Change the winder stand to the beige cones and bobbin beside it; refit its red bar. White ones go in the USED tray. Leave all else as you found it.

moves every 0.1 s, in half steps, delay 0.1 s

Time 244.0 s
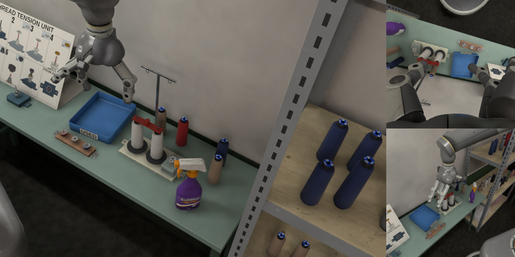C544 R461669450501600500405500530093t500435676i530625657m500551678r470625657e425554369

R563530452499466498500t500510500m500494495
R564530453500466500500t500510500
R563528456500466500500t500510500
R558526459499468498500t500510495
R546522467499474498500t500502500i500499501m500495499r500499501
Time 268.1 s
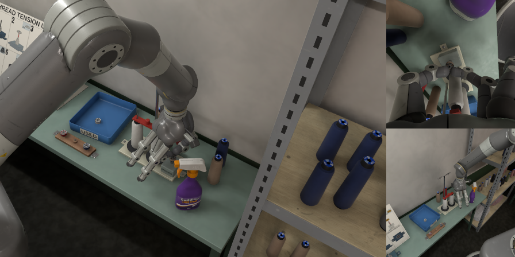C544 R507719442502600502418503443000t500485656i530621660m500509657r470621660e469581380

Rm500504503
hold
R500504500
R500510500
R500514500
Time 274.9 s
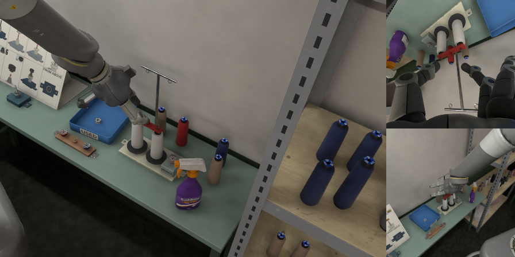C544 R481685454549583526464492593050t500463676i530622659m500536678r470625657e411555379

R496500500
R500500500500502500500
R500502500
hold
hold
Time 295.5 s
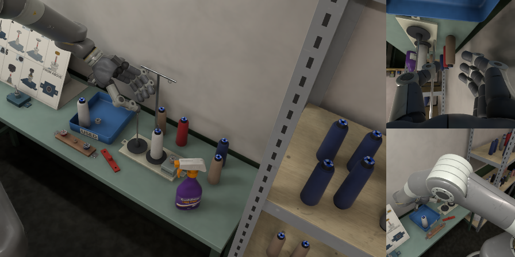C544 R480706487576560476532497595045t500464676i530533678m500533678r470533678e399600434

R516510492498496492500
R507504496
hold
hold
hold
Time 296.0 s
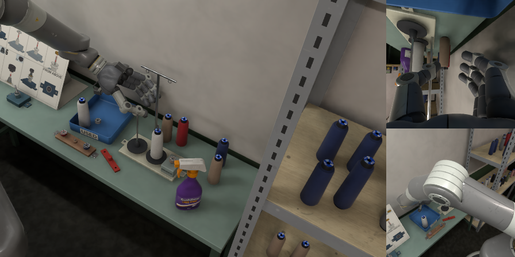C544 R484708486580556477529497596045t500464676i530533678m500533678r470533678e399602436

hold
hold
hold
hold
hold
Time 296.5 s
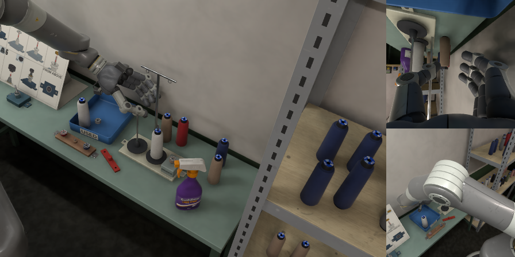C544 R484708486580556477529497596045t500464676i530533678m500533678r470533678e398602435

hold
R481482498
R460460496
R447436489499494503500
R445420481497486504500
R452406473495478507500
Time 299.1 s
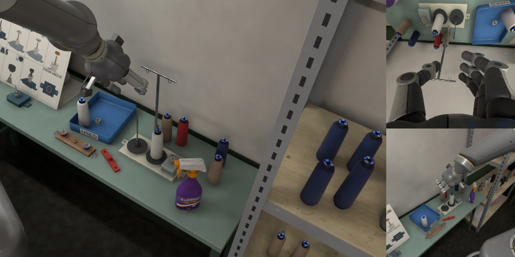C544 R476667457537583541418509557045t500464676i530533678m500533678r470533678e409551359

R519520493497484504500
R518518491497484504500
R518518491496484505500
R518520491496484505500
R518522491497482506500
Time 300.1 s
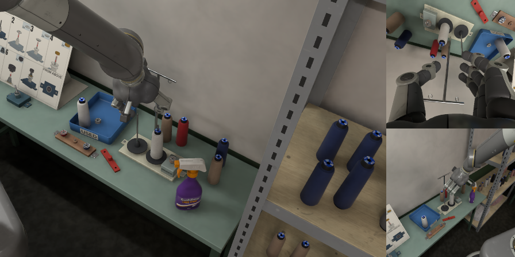C544 R487679451515589544404503526045t500464676i530533678m500533678r470533678e419553370

R511512494496488502500
R512512494497488504500
R514514493497490504500
R512514492496490502500e532506497
R512516494496490502500e544508484
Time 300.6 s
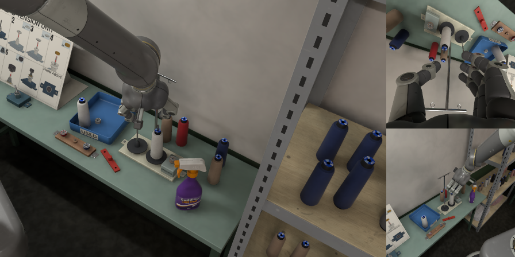C544 R490683449507590543401501516045t500464676i530533678m500533678r470533678e425555374

R516516492497488504500e549510481
R516516492498488505500e551512481
R514516493497488504500e550514483
R514516493497486504500e548514484
R515516494497486504500e548516484
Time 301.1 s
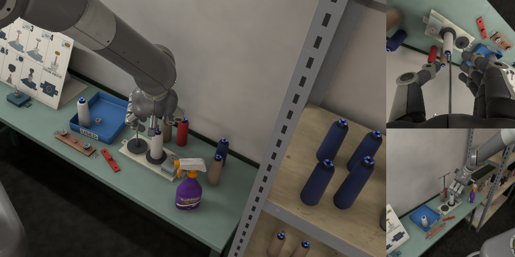C544 R493688447500592540400498504045t500464676i530533678m500533678r470533678e438558369

R516518492498486505500e548520484
R512512494499490503500e537516485
R505506497e520508490
Re510504493
hold
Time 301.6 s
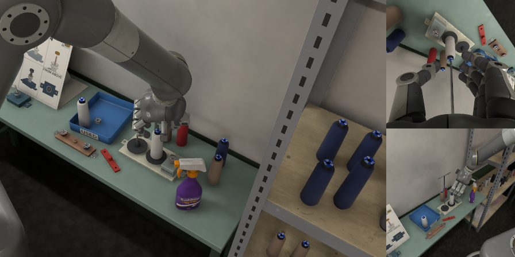C544 R496691446494592539400495495045t500464676i530533678m500533678r470533678e448562365

hold
hold
R499522507e523512497
R497544513e543524500
R498552514e547530503
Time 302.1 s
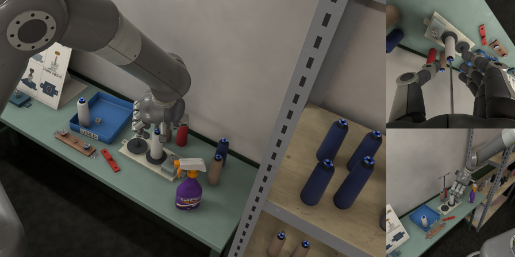C544 R496694447494592539400496495045t500464676i530533678m500533678r470533678e451563365

R498548514e542530503
R497542513500500500500e539528502
R498534510e534524500
R499528507e526520502
R497524508e520516503
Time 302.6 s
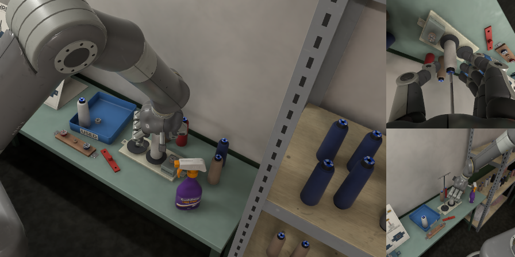C544 R496706450494592539400495495045t500464676i530533678m500533678r470533678e462571365

R498514505e511510503
hold
R500500500
hold
Rt500512500m500493500
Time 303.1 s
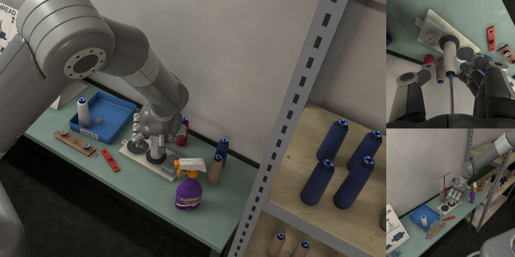C544 R495708451494592539400495495045t500464676i530533678m500533678r470533678e465573366

Rt500510501m500495501
Rt500510501m500495501
Rt500511500m500494501
Rt500511499m500493500
Rt500512499m500493500
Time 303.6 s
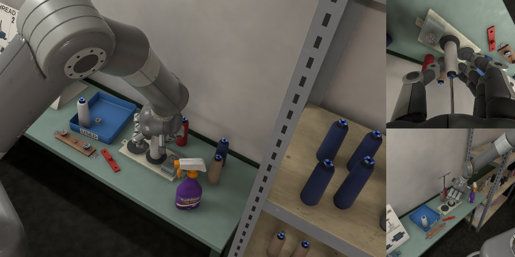C544 R496708451494592539400495495030t500475678i530533678m500528680r470533678e465573366

Rt500514497m500492499
Rt500517495
Rt500520492
Rt500520492
Rt500520491
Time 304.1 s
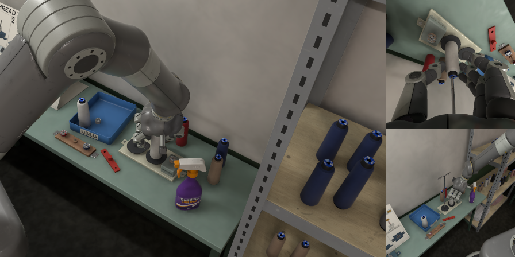C544 R496708451494592539400496496028t500478678i530533678m500529681r470533678e465573366

hold
hold
R498494501
R504484500
R504466500e493490481
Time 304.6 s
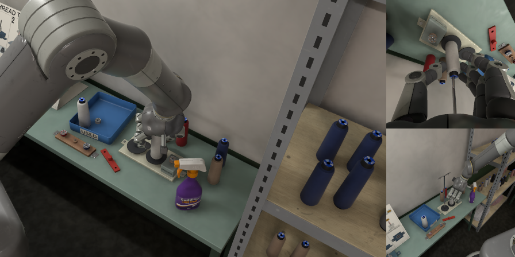C544 R497708451493592539400495496028t500480677i530533678m500531681r470533678e465573365

R500448500
R500426500
R496408502
R498396501
R502394499
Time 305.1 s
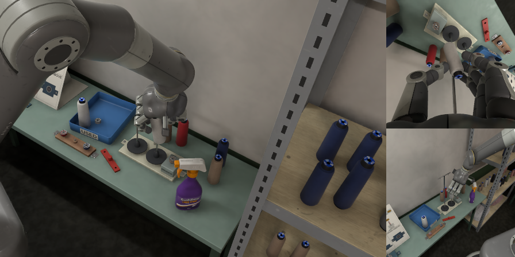C544 R497689451494592539400495495027t500486674i530533678m500536682r470533678e458567360

R500402500
R496418500500504500500
R488444499500512500500
R478470500501518502500
R467492501500526500500
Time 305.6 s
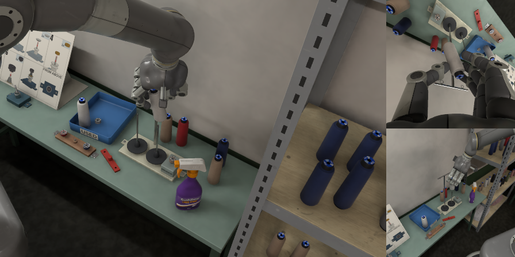C544 R495668451496592539400495502027t500486674i530533678m500537683r470533678e443558357

R462506500500532500500
R457514500500534500500
R454514499500536500500
R454514499500538500500
R454514502500538500500
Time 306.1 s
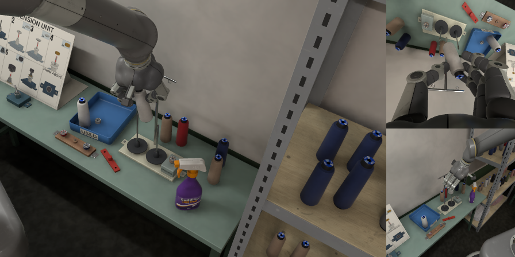C544 R484670451509592538406495533027t500486674i530533678m500537683r470533678e428553359

R457514504500536500500
R461514507500536500500
R464514509500534500500
R466516513500534500500
R469516518500532500500
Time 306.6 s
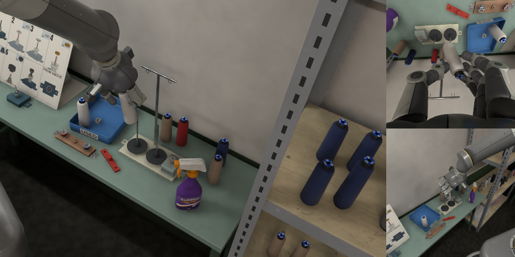C544 R473674453521592533422496563027t500486674i530533678m500537683r470533678e419552361

R471518522500532500500
R474520525500534500500
R474522529500536500500
R474522536501536502500
R476524541502538499500
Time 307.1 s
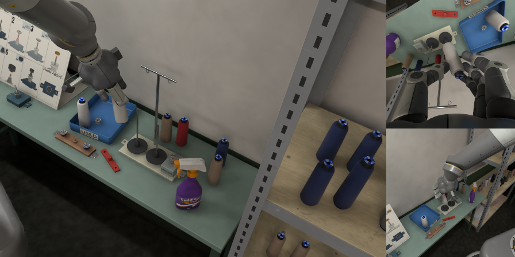C544 R466680460531592525446496584027t500487674i530533678m500537683r470533678e420553369

R479526547502538499500
R479528551500538500500
R483528554500538500500
R486530557500538500500
R485530557500538500500
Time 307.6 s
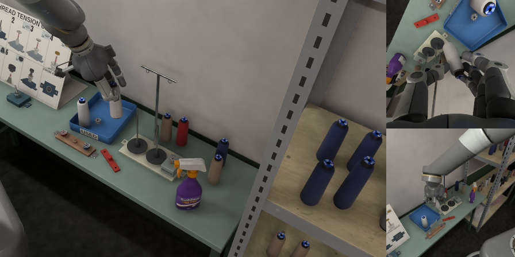C544 R461688473538592512479496598027t500487674i530533678m500537683r470533678e425560387

R486530559502536499500
R485528557502536499500
R487526554502534499500
R489524548500530500500
R492518536500522500500
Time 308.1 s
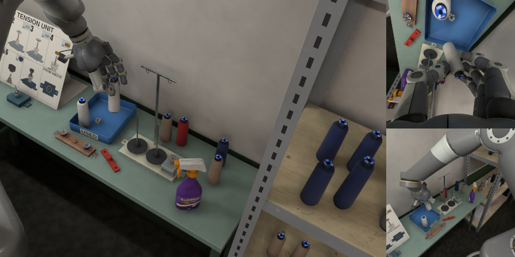C544 R457696488540592498514496599027t500487674i530533678m500537683r470533678e427573408

R494512523502514499500
R498504510
hold
R500498500
hold
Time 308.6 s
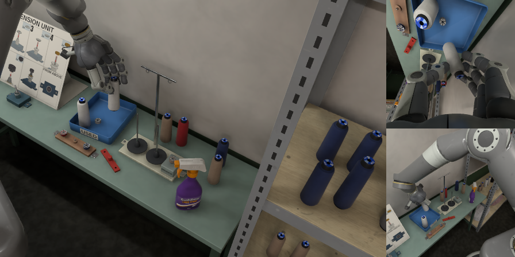C544 R456698493540591495523495597027t500487674i530533678m500537683r470533678e426579415

hold
R500500500500502500500
hold
hold
R500508496509500500500
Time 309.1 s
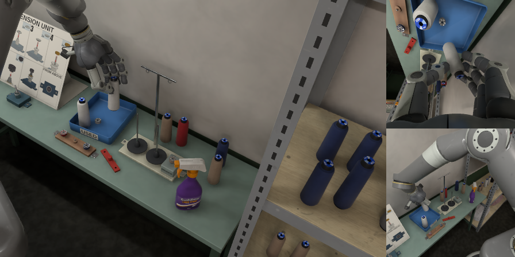C544 R456698493540591495524495597027t500487674i530533678m500537683r470533678e426579415

R500520491518500500500
R501528488524500499500
R499532489526500498500
R498532492521500501500
R497532495513498500500
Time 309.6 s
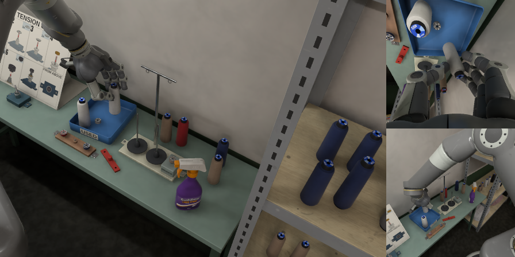C544 R456705491541591511524478595027t500487674i530533678m500537683r470533678e425575411

R501530497
R497530499503500501500
R501526497
R501518497
R500508500
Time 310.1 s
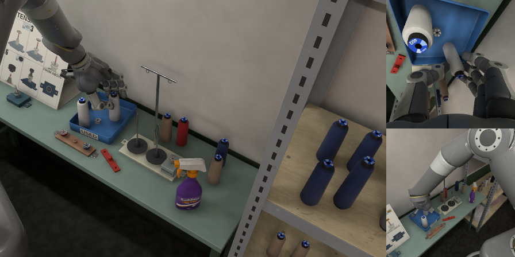C544 R456713490541590515524473593027t500487674i530533678m500537683r470533678e425577413

hold
hold
Rt500490500i500509500m500508500r500509500
Rt500493498m500510500
Ri500509500m500511500r500509500
Rt500490500i500506500m500507499r500506500
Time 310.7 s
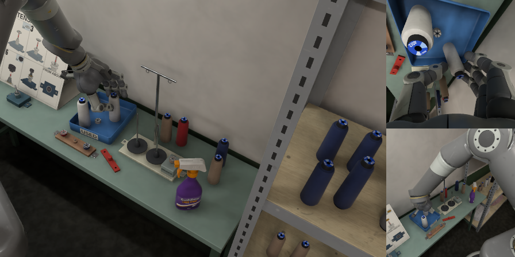C544 R456714491541590516523473593040t500481673i530540678m500544683r470540678e425577414

Rt500485502m500504498
Rt500487503m500503498
Rm500502498
Rt500496502m500500498
Rm500498498
Rm500497499
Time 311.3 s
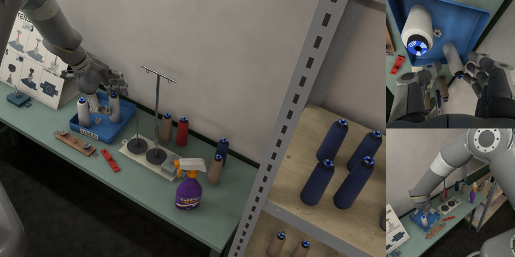C544 R456714491541590515523473593059t500466676i530544678m500548679r470544678e425577414

Rt500499500m500498499
hold
R497496499
R492476497
R485450492
R481426481500500504500
R483414468498500510500
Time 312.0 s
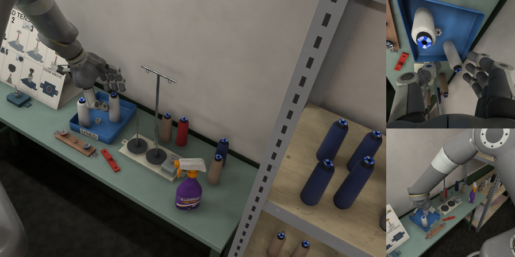C544 R453706489540590516523473594058t500465676i530544678m500547678r470544678e424574411

R497416450497500520500
R506422434497500529500
R514428423496500531500e509454405
R516432422495500534500e496462414
R520436422496500536500e497470420
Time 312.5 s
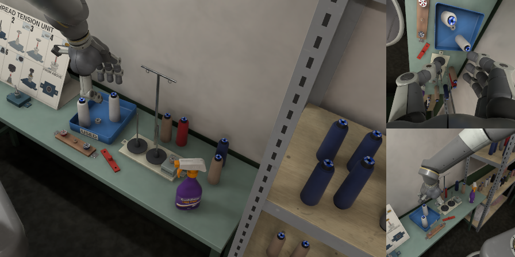C544 R453685473520597514528481594058t500465676i530545678m500547678r470544678e426560387

R530438419497500538500
R545444418496500536500
R556454421497502533500
R572466427500504530500
R584478432501504524500
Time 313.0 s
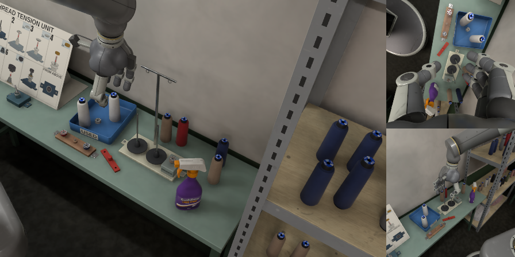C544 R464670452490599512532492594058t500465676i530545678m500547678r470544678e426554369

R593492441501504520500
R598500449503506514500
R600506453504506512500
R600508455504506512500
R599512465505506513500
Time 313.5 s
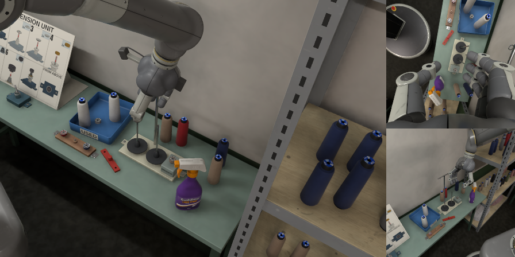C544 R489668437475595516538494592058t500465676i530545678m500547678r470544678e439558366

R597520474506508517500
R584530497508508520500
R568540523510506524500
R545546549514506527500
R524550564514506527500
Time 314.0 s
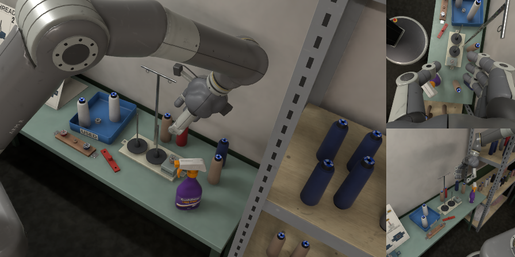C544 R511676436458587525544495590058t500465676i530545678m500547678r470544678e463572368

R506550573513504525500
R495548577512504523500
R492544576512504523500
R494542571513504520500
R495536559511504517500
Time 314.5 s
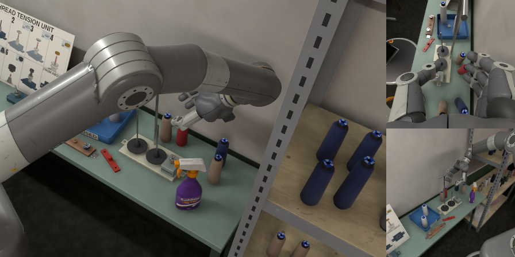C544 R512689456440571536548497588058t500465676i530545678m500547678r470544678e482595376

R493526544508502512500
R495512525505502506500
R498504510
R500500504
hold
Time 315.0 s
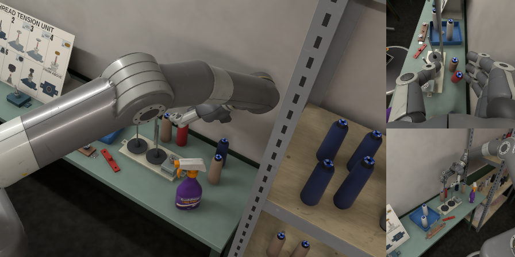C544 R511694464435564540550497587058t500465676i530545678m500547678r470544678e487607380

hold
hold
hold
R490504512500498500500t500501500i500498500m500497500r500497500
R483510524500494500500i500489500m500489500r500489500
R482514530500494500500i500488500m500488500r500488500
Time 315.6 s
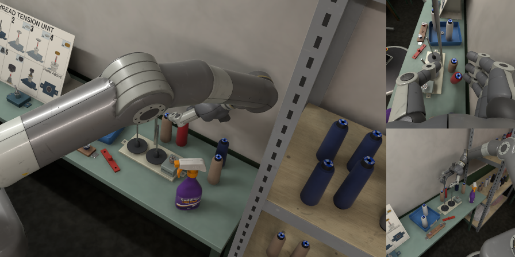C544 R510694466434564539549496587057t500465676i530544678m500545678r470543678e487607381

R482516527500496500500i500495500m500489500r500495500
R484518522500496500500i500495500m500494500r500496500
R485522519t500502500i500499500m500500499r500499500
R488522515t500506499i500497499m500499499r500496499
R489518510t500499500i500499500m500499500r500499500
